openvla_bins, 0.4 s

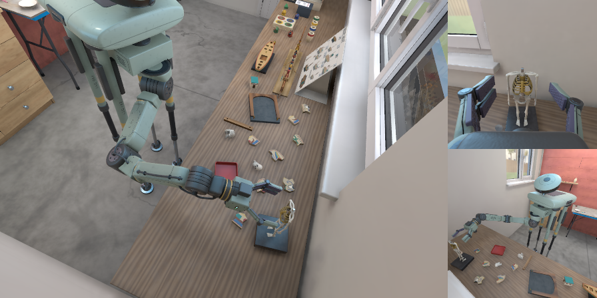R 155 176 731, 92 35 16, -19 78 -59, 99. Base. Camera 1682, 10 -58 -81

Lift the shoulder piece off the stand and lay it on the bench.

155 138 133 128 128 128 209 128 128 128
